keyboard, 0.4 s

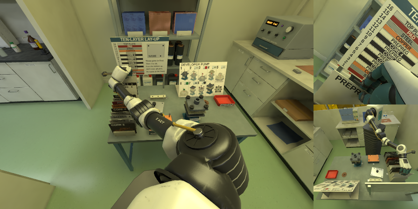R -237 471 754, -2 90 43, -5 -43 90, 0, tips 15 41 123, 22 52 125, 3 53 124, -12 54 122, -28 50 109. Base. Head -52 46. Camera 706, 0 72 69, 100 0 0

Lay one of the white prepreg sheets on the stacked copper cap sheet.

> d1 r33 s4 k7 q3 l1 index 0 -1 0
